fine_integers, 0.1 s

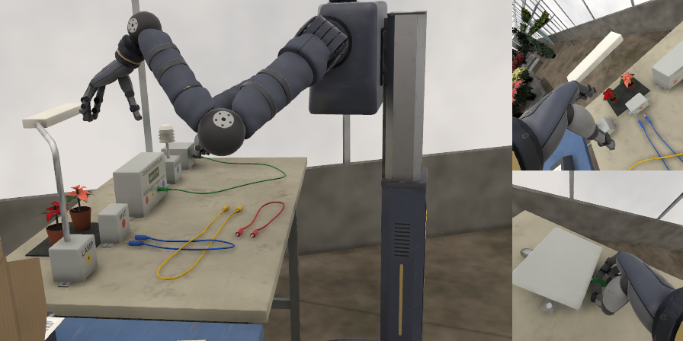R 662 -424 26, 28 17 -94, 12 -98 -14, 0, tips 16 35 105, 19 56 107, 6 45 63, -10 43 56, -22 42 51. L 527 352 338, 0 0 -100, -100 0 0, 96, tips 15 12 123, 21 -106 124, 4 -106 125, -13 -107 122, -28 -104 102. Base. Camera -196 1575 571, 29 -92 -27, -96 -29 -4
66232,-42439,2564,-29503,-1498,-4404,37,1595,3549,10476,1863,5636,10709,609,4536,6301,-1038,4317,5642,-2225,4199,5136,52670,35219,33796,-22220,22202,-15,9600,1500,1198,12309,2112,-10565,12424,398,-10618,12530,-1257,-10691,12154,-2817,-10436,10223,0,0,0

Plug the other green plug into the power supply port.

67591,-41996,2753,-29461,-1647,-4422,57,2240,6025,8791,2461,3243,8916,611,4462,6275,-1038,4317,5542,-2126,4148,5099,52860,35245,33681,-22229,22212,4,9600,1500,1197,12309,2112,-10565,12424,398,-10618,12530,-1257,-10691,12154,-2817,-10435,10223,-5,0,1
